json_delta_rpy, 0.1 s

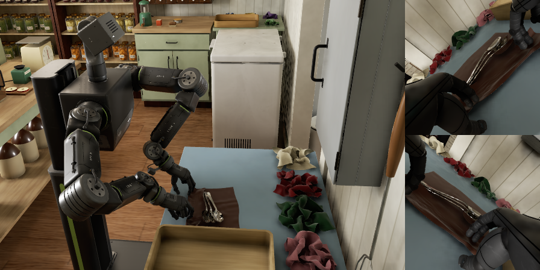R 365 -202 787, 18 11 -98, 97 12 19, 29, tips 12 19 104, 20 60 105, 5 60 105, -9 33 55, -18 33 50. L 344 -59 784, 8 -4 -100, -100 -1 -8, 29, tips 12 -19 104, 20 -60 106, 5 -60 105, -9 -34 55, -18 -33 50. Base. Camera 596 -1253 1675, -13 87 -47, 99 13 -3

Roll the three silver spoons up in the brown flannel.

{"right": {"position": {"x": -0.2, "y": -0.6, "z": 2.1}, "rotation": {"roll": -0.3, "pitch": 0.5, "yaw": -0.1}}, "left": {"position": {"x": -0.3, "y": 0.0, "z": 2.6}, "rotation": {"roll": -0.1, "pitch": 0.7, "yaw": 0.1}, "grip": 0.37}}
